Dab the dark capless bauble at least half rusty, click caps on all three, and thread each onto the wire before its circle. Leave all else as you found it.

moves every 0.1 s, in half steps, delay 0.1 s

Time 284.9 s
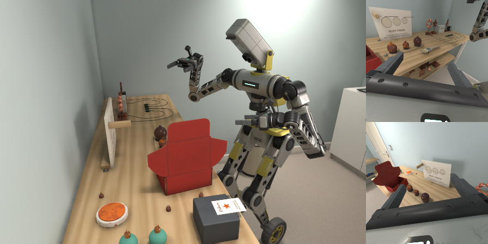C521 R488558605441516421419491558110e519615678 L564603518416518551553512584110e656641518

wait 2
L493498496497498503500
L483494490491496506500
L473490484488494511500
L466486477481492515500e482498484
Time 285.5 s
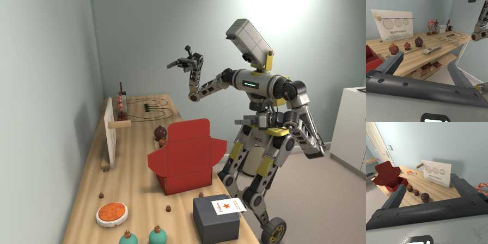C521 R488558605441516421419491558110e519615678 L562602517415517549552515584110e654641517

L457482473476490518500e478494478
L449474467468486522500e472494476
L441468461463484525500e465492473
L436460458456482529500e462490470
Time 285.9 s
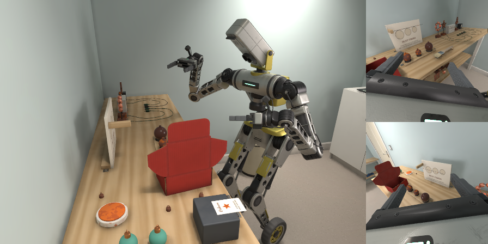C521 R488558605441516421419491558110e519615678 L553598511409513540542537583110e649640513

L432450457448478533500e457486467
L430438457440476535500e454482464
L432428457433474537500e450476463
L433416461423472541500e449470461
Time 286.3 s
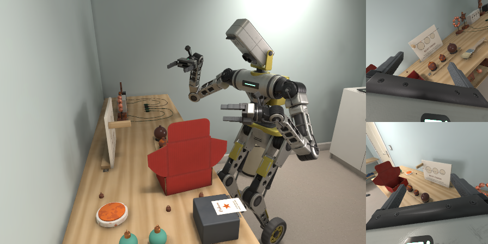C521 R488558605441516421419491558110e519615678 L538587502403503522517573566110e640637505

L437404470416470543500e449464459
L446392480409468542500e447458459
L455382494404466546500e447452459
L464376511396464548500e451446460
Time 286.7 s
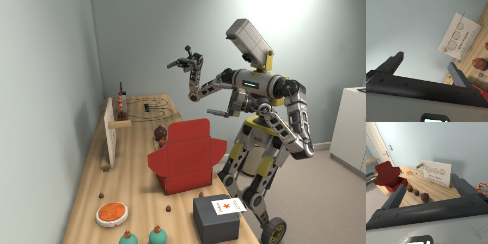C521 R488558605441516421419491558110e519615678 L524567495402480506481598510110e628629496

L474374531390462549500e452440462
L486376553385460552500e456434463
L495388573382460555500e461430466
L504404592380460556500e466426469
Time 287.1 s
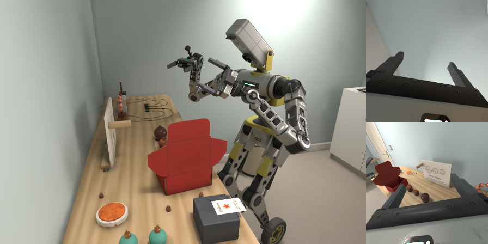C521 R488558605441516421419491558110e519615678 L518540502414450509459559431110e618616488

L509426605380462558500
L511454613379464560500
L511482613377466560500
L509512607379472560500
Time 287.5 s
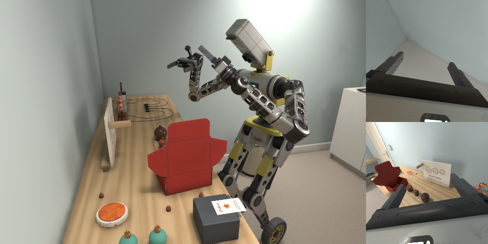C521 R488558605441516421419491558110e519615678 L519523524434437541479463409110e611600482

L506538593380476558500
L501560572382482555500
L497576548385486550500
L493586520389490545500e511430495
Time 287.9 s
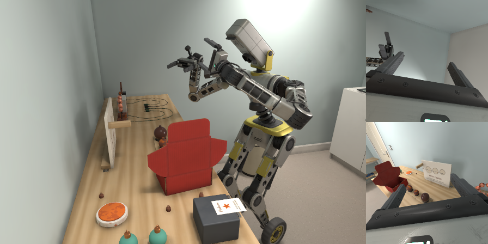C521 R488558605441515421419491558110e519615678 L521530544445466577524406475110e610583479

L490588494394494538500e512426499
L492586473401498532500e515436501
L493580454409502524500e515446503
L497570437416502518500e515452503
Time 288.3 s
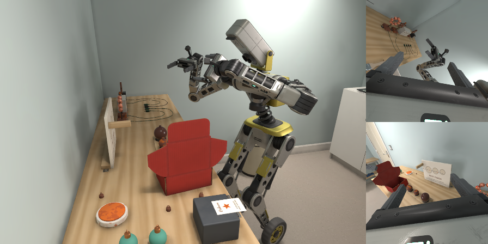C521 R488558605441516421419491558110e519615678 L519549544445516582551429548110e612569478

L499560428423502512500e517456504
L503548427432502508500e518456506
L506536431443502503500e514468505
L507526437453502501500e512472505
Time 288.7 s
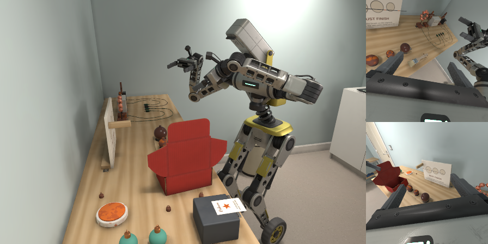C521 R488558605441515421419491558110e519615678 L518563529442553562558472577110e616559479

L507520445463502501500e511480503
L508514457471502499500e509484504
L505508470481500498500
L503502485490500500500
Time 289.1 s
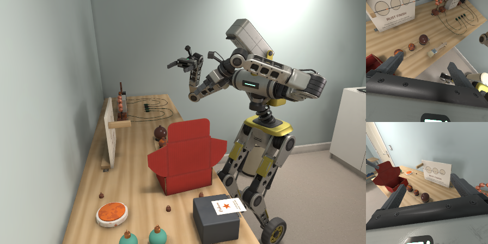C521 R488558605441515421419491558110e519615678 L520567517443569545559496581110e618554480

hold
hold
hold
B502500494
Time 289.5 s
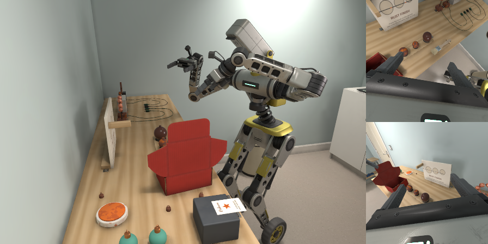C521 R488558605441516421419491558110e519615678 L521568515443570542559500581110e619554480

B507500480
B512500462
R497502503 L496502501500500498500 B517499447
B520499438
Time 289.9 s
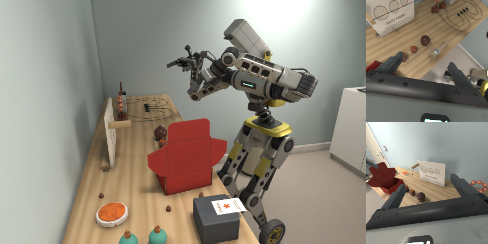C521 R485558613435516426424491565110e521615682 L511568521446570546565500576110e610554478

L497500503 B521499436
B520499440
B517499449
B512499463
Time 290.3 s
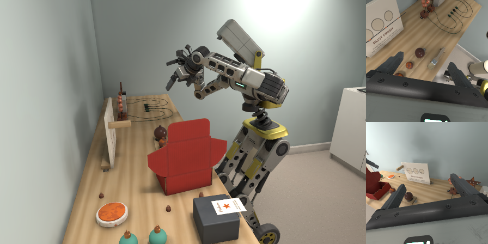C521 R482558633422516439437491577110e530615693 L489568537456571555578500562110e578553478

L503500497 B506500481
R501498498
R501498496
hold
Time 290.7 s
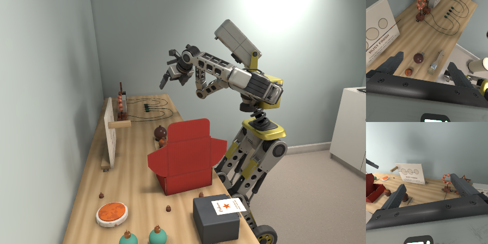C521 R482558638419516443441491581110e534615697 L485568542459571557581500558110e566553478

hold
hold
R498500499 L500502500500500500495
R487502487501496498500 L495512503495500497500
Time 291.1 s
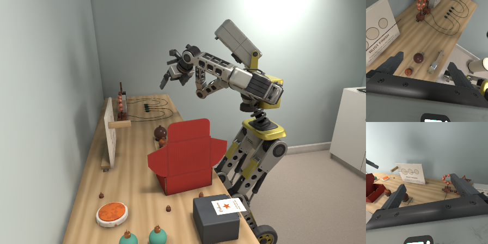C521 R481558638419516443441491581110e534615697 L485568542459571557581500558110e567553478

R473504474503490495494 L489526507490500492487
R458512453506482492500 L481544515482498486500
R447522435508474490495 L476562520477498481485
R454534427509470487500 L472570521473498480500
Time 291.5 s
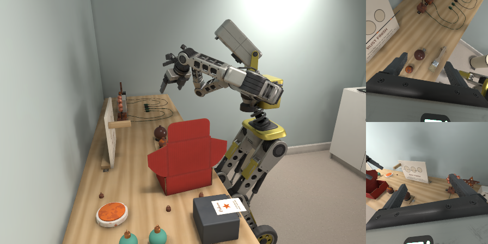C521 R474559630426521436433491574099e531611697 L482575544464579550581499559078e563552482

R466544426511468485494e461494466 L472574519470498478486
R485552428511466485500 L472572521470498478500
R498562431511466487495 L472574521470498478485
R507568437514466488500 L472574521470498478500
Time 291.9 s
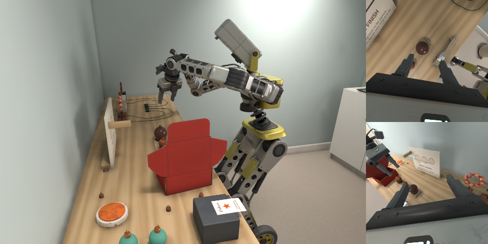C521 R468570614447534423417494555088e523609691 L476591549478593530580499560049e550550494

R512568438516466490495 L472570521470498478488
R514568439516468490500 L472566519470498478500
R512568439516468490494 L476562518473498482494
R513570441517466492500 L481548515480498486500
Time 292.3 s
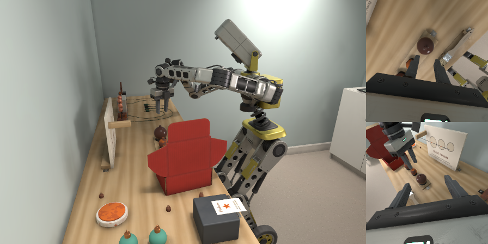C521 R471585600470547417405496532077e519612685 L469606553494599509579499561029e538554512

R515570441517466494495 L488530509487498491500
R521574443518468496500e483514455 L495514503493500496500
R529576448518468498495e488518458
R541582455518468498500e496520466
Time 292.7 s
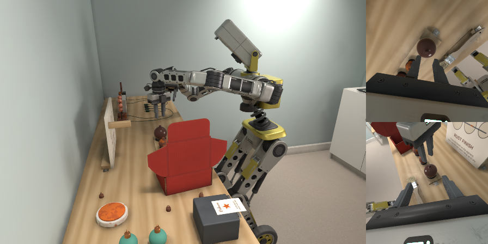C521 R474601587493558419400498506067e515614675 L467612555501600500579500562030e532558524

R552586461518470498496
R563584470516474498500
R563574479512480499500
R551556488508486500500
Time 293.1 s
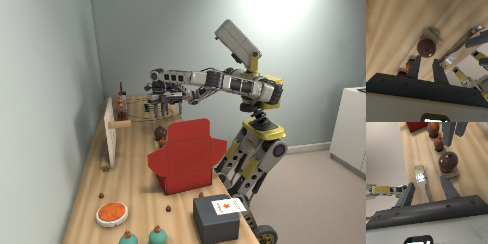C521 R486619580511568428401499485063e515619670 L467612555500600500579500562030e532558524

R535536494506490501500
R518518498
hold
R500500500
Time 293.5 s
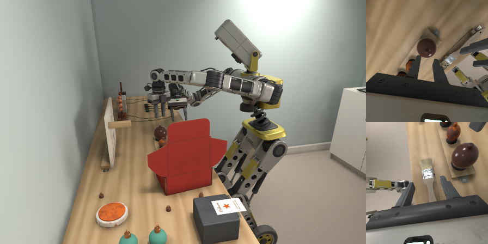C521 R493626578515571431402500479063e518622670 L467612555500600500579500562030e532558524

hold
R500502500 L500502500
R501512494 L498516500
R503526485 L498534500
R505544476 L500550498
R507554470 L501554498
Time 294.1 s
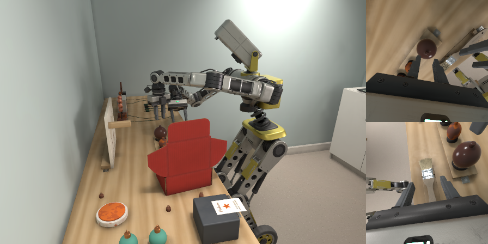C521 R493629577515571431402500479063e518623669 L467616555500600500579500562030e532560524

R507554470 L500546500
R506544472 L500532500
R505534478 L500516500
R504524483
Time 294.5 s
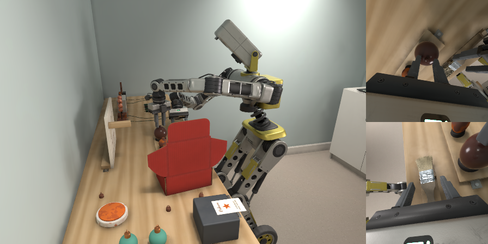C521 R495641570515571431402500479063e521628665 L467626555500600500579500562030e531565523

R502514491
R500504498
hold
R500500500500500500460 L500500500500500500470
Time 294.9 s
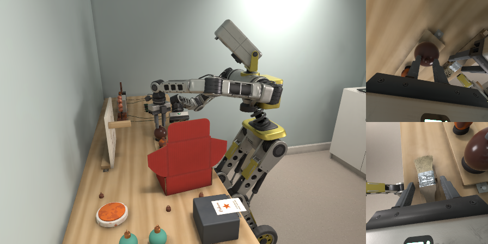C521 R495643568515571431402500479063e521629664 L467626555500600500579500562030e531565523

R500500500500500500460
R500500500500500500460
R500500500500500500490
R500500500500500500490
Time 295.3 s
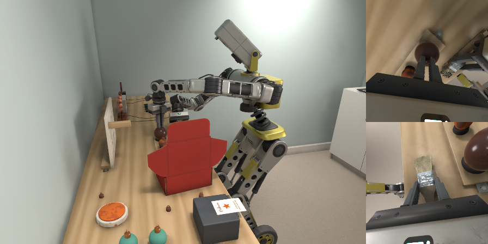C521 R495643568515571431402500479037e521629664 L467626555500600500579500562010e531565523

R500500500500500500490
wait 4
R500482500 L500486500
R499462502 L500466502502498500500e505476503
R494440516502504500500e484480500 L497438511507496504500
R490426533506508501500e480472509 L494420526512494507500
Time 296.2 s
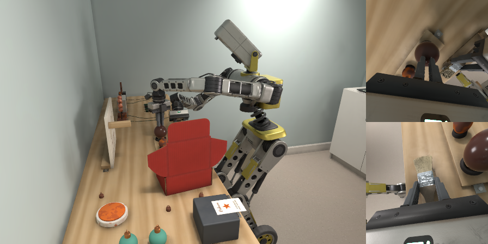C521 R495639568515571431402500479037e520627664 L467622555500600500578500562010e532562523

R480424554511514502500 L491416541519492510500
R474428570513518501500 L490418554526490514500
R474432578515520501500 L488420561530488515500
R474432578515520501500 L488420561532486515500
